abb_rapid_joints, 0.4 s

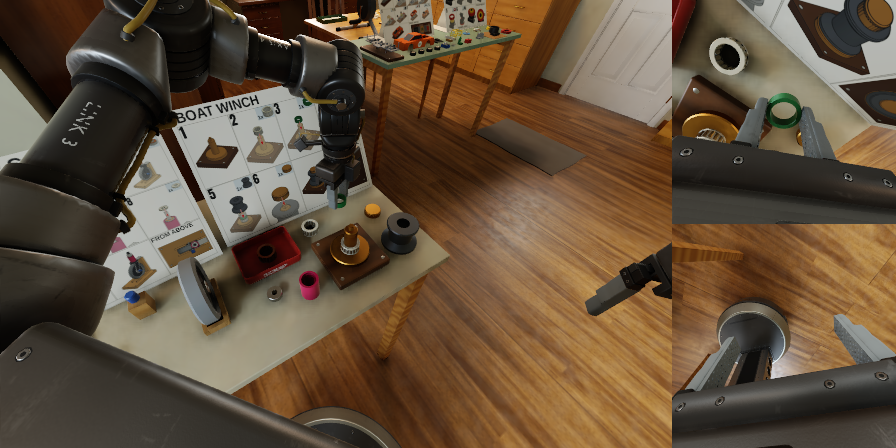R joints 127 52 -107 134 -84 25 170, 392 -324 939, 0 0 -100, 0 -100 0, 110. L joints 112 15 -123 86 -64 23 56, 586 168 846, 0 0 -100, 97 -24 0, 38. Torso joints 595. Base. Head 18 48. Camera 125 24 1289, 64 21 -74, 31 -95 0
T_ROB_R: MoveAbsJ [127.1,51.7,-107.1,133.7,-83.7,25.0,170.0], vmax, fine, tool0;
T_ROB_R: g_MoveTo 110.0;
T_ROB_L: MoveAbsJ [112.3,14.7,-123.1,85.8,-64.4,23.3,56.2], vmax, fine, tool0;
T_ROB_L: g_MoveTo 37.8;
Set_torso [594.7];
Set_base [0.0,0.0,0.0];
Set_head [18.0,48.0];

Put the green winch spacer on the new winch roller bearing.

T_ROB_L: MoveAbsJ [120.1,15.4,-116.9,94.0,-69.9,27.6,62.7], vmax, fine, tool0;
T_ROB_L: g_MoveTo 0.0;
Set_head [17.9,48.0];
